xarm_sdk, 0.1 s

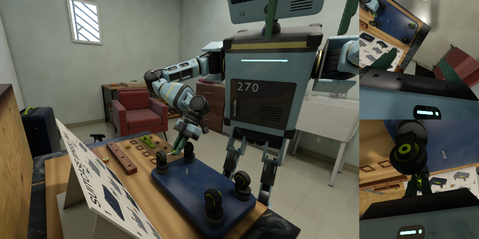R 435 -216 112, 55 -17 -82, 31 95 0, 12. L 485 117 513, 0 0 -100, 0 100 0, 110. Base. Camera 927 124 439, -79 -53 -31, -56 83 3
right.set_servo_cartesian([435.2, -216.1, 112.1, 179.8, 35.1, 161.9])
right.set_gripper_position(94)
left.set_servo_cartesian([484.8, 116.8, 512.6, -179.9, 0.1, -179.9])
left.set_gripper_position(850)
base.move(0.0, 0.0, 0.0)

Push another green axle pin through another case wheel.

right.set_servo_cartesian([441.1, -218.5, 112.1, 179.7, 35.0, 161.8])
right.set_gripper_position(2)
left.set_servo_cartesian([484.5, 116.9, 512.7, -179.9, 0.1, -179.9])
